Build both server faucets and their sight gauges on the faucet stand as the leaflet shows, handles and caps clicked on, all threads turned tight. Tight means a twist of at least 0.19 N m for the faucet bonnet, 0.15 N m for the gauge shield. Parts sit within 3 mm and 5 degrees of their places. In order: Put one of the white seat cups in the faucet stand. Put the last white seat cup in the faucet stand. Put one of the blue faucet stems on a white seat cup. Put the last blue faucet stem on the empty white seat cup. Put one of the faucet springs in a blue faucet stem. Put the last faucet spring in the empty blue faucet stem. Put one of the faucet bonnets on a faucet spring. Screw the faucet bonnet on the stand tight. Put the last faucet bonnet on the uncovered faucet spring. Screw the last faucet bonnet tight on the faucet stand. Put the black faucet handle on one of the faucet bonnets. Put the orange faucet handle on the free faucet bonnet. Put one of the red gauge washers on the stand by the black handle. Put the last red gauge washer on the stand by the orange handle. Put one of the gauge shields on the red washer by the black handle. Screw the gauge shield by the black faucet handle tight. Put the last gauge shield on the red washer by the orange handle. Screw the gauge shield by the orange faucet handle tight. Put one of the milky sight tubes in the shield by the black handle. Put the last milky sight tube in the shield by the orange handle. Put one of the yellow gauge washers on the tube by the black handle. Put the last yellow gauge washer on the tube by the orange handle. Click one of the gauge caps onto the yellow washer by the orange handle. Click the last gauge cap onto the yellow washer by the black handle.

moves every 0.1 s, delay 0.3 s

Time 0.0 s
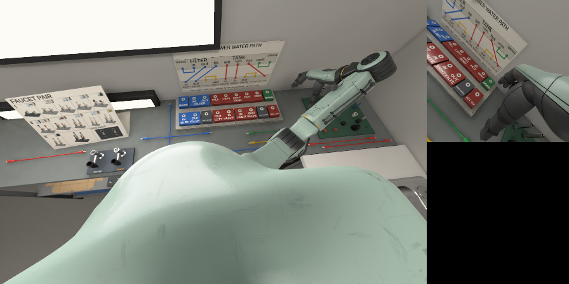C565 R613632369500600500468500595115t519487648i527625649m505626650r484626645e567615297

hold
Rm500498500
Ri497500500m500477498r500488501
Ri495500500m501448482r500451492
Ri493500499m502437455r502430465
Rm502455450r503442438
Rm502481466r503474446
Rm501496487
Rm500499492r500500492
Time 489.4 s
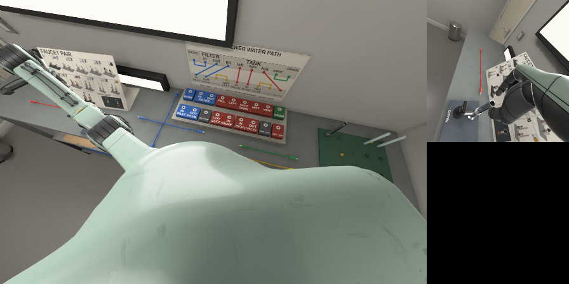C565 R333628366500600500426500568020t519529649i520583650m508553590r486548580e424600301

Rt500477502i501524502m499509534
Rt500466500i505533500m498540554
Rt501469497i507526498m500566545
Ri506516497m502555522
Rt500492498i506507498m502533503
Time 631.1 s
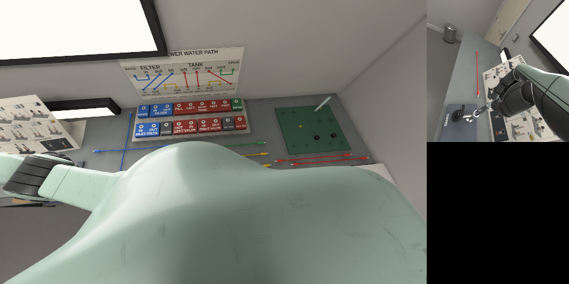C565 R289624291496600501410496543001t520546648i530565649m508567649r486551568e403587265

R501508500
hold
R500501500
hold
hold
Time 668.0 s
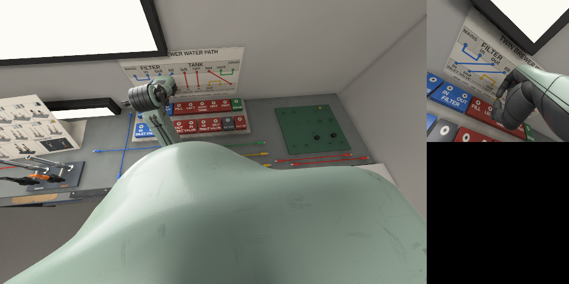C565 R449629363502597523501477597000t522541629i525567631m508553581r486550571e477652281

R438500479498487500500
R439500478498487500500
R440500476497487500500
R441500475497488500500
R441499474498488500500
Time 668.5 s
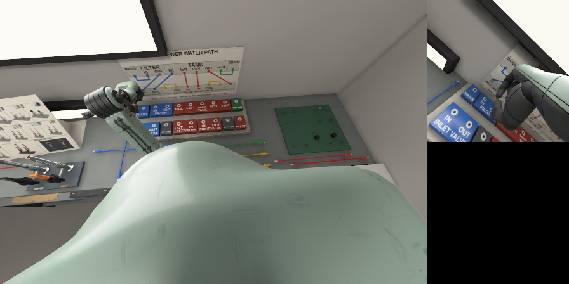C565 R415629352500598518477482596000t522541629i525567631m508553581r486550571e463648280

R441499473498488499500
R442500472498488499500
R442500472498488500500
R442500472497488500500
R442499472497488500500
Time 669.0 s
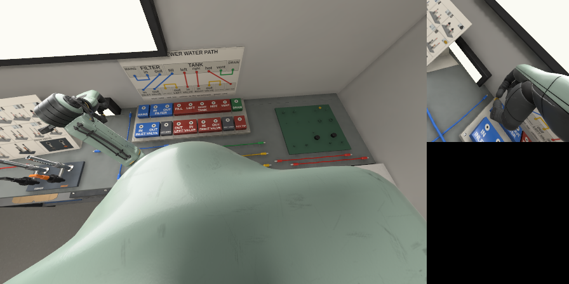C565 R382629339499599514455487588000t522541629i525567631m508553581r486550571e448641277

R442499471498488500500
R442500471498488500500
R442500471498488501500
R442499472498488501500
R444499473498488500500
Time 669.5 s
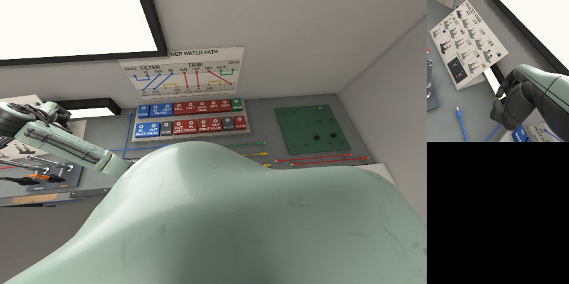C565 R350629323499600509436493576000t522541629i525567631m508553581r486550571e432631273

R446499474498489500500
R449500475498490501500
R453500477498490501500
R459499480498491501500
R464499484498493501500
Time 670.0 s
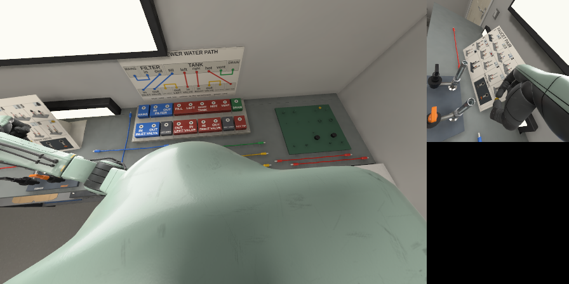C565 R318629307500600505421497561000t522541629i525567631m508553581r486550571e417615269

R470499486499494501500
R475499488499494501500
R478500491499495501500
R483505494499497501500
R490510496
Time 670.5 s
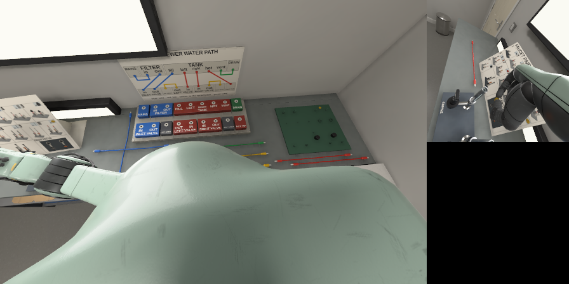C565 R297629297501600502412500548000t522541629i525567631m508553581r486550571e406594267

R495510499
hold
hold
R500500500
R500500500
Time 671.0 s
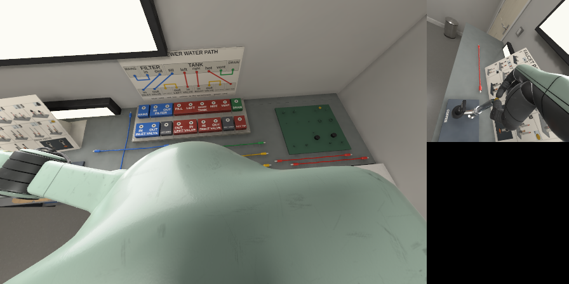C565 R289632293501600500410501543000t522541629i525567631m508553581r486550571e402581266

hold
R501501500
R501503499
R500504499
R500503499
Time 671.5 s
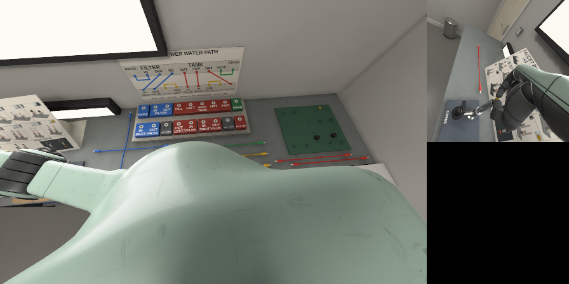C565 R289633293500600500410500543000t522541629i525567631m508553581r486550571e402581266

R500502499
hold
hold
hold
R501500501
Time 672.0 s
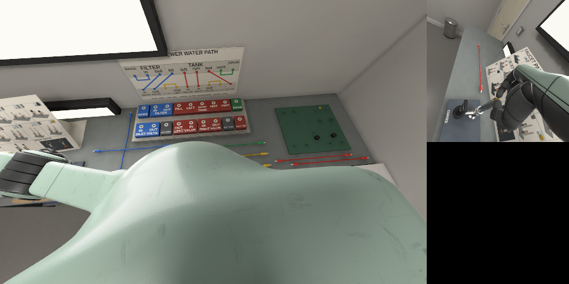C565 R289634292500600500410500543000t522541629i525567631m508553581r486550571e402582266

R502501501
hold
hold
hold
hold
R500499499
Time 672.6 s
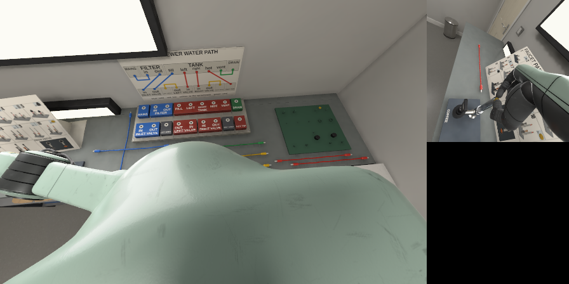C565 R289635293500600500410500543000t522541629i525567631m508553581r486550571e402583266

hold
hold
R500500500
hold
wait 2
R500500500
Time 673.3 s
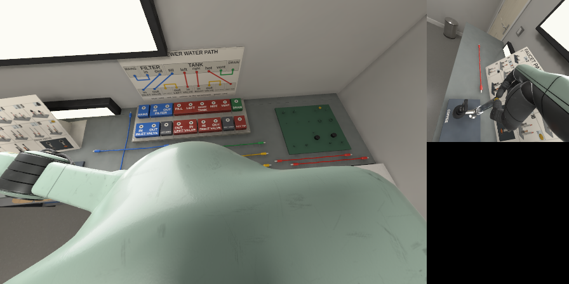C565 R289635292500600500410500543000t522541629i525567631m508553581r486550571e402583266

hold
hold
hold
R500501501
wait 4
R500501500
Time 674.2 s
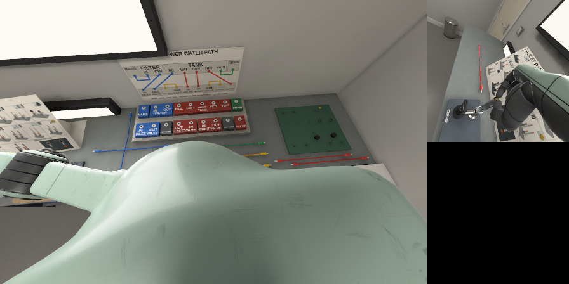C565 R289635293500600500410500543000t522541629i525567631m508553581r486550571e402583266

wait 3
Rt500502499i500498499
Rt500501500i500499500
Rt500499500i500501500
hold
Rt500498500i500502500
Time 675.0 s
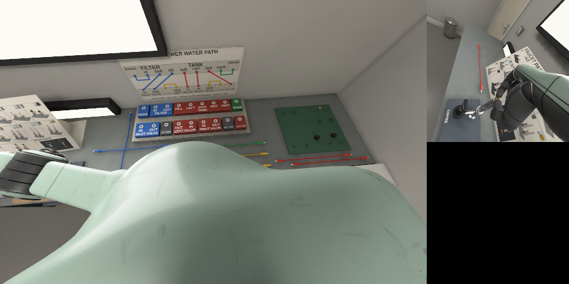C565 R289635293500600500410500543000t522541629i525567631m508553581r486550571e402582266

Rt500496500i499506500m500500504r500499503
Ri499507500m500499506r500499506
Rt500499500m500500506r500499506
Rm500500504r500500505
Rm500500503
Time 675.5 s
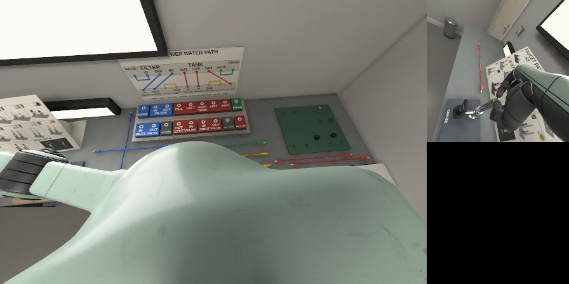C565 R289635293500600500410500543003t522539629i525569631m508553582r487549572e402582266

R501496500
R501490500
R502486499
R506485497
R507489496
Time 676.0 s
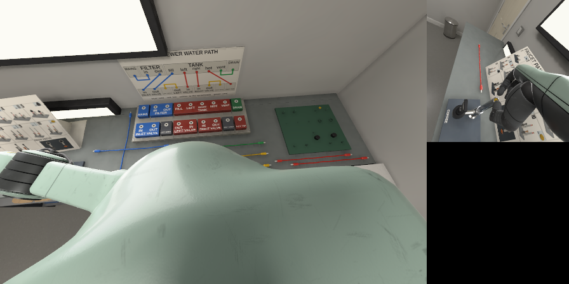C565 R289635293500600500410500543007t522538629i524575631m508552589r487549579e402583266

R504495498
hold
hold
hold
R509497505500501501500t500498500i500502500
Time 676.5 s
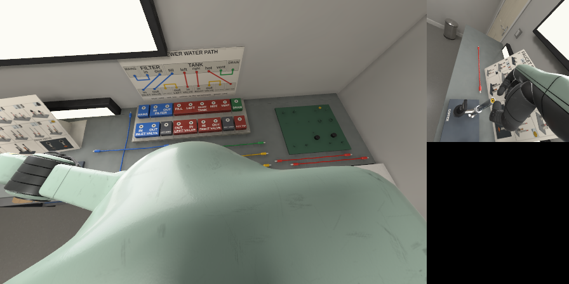C565 R291629292500600500410500543006t522538629i524575631m508552589r487549579e403587265

R520494510501503501500
R528497513501505500500
R531499515501506500500
R534501517501507500500
R538501519501508500500
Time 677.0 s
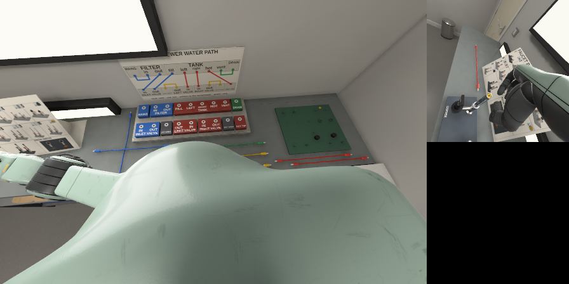C565 R296627294499600501411498546009t522536629i524576631m508552589r487549579e406594266

R543500521501509501500
R550500525501510500500
R555500527501511500500
R556501528502511500500
R557501528502511500500
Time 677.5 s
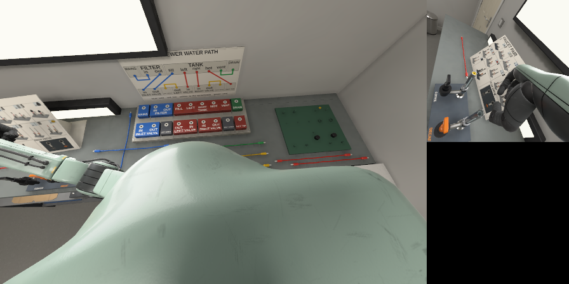C565 R317627304496600504419495559009t522536629i524577631m508552589r487549579e416614268

R557501529502512500500
R557501528502512500500
R558500528502512500500
R558500529501512500500
R557501529501512500500
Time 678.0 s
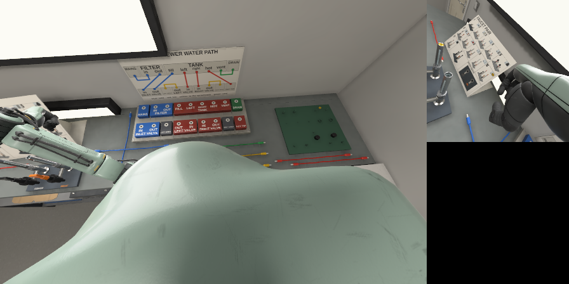C565 R348627319495600508433491574009t522536629i524577631m508552589r487549579e431630272

R557501528502512500500
R556500528502511500500
R554500527502511500500
R550500525502510500500
R545501522501509500500
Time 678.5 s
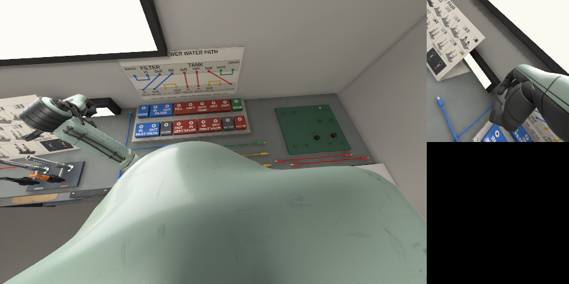C565 R379627334494599512451487586009t522536629i524577631m508552589r487549579e446641275

R540501520501509500500
R535500517501508500500
R529500514501506500500
R524500512501505500500
R515500508
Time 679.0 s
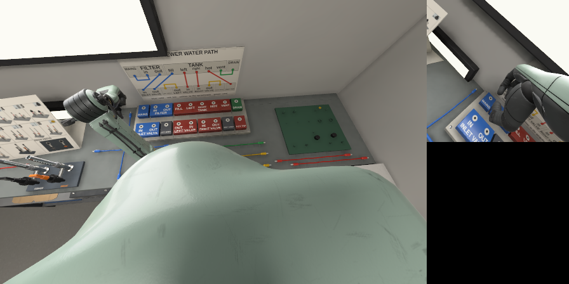C565 R404627346495599515467484593009t522536629i524577631m508552589r487549579e458646279

hold
R501500500
hold
R500500500500501500500
B500500498
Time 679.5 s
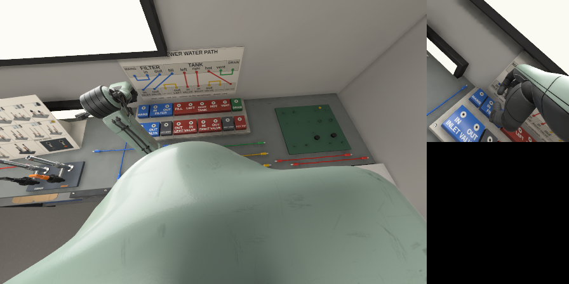C565 R413627350495599516472483595009t522536629i524577631m508552589r487549579e462648281

B500500491
B500500482
B500500473
R502500501 B500500466
B500500459
